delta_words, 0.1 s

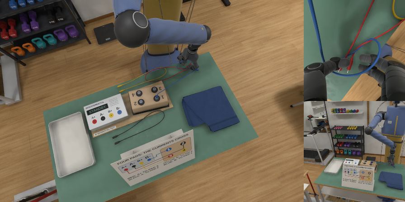R 220 1029 591, 0 100 1, -75 -1 66, 21, tips 0 -22 158, 15 21 160, -15 21 160. Base. Camera 1047, -3 95 30, 100 3 0

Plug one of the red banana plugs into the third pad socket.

R left 6 down 11 away 5 tipaway 0 close 1t500500500i500500500m500500500 B500500500
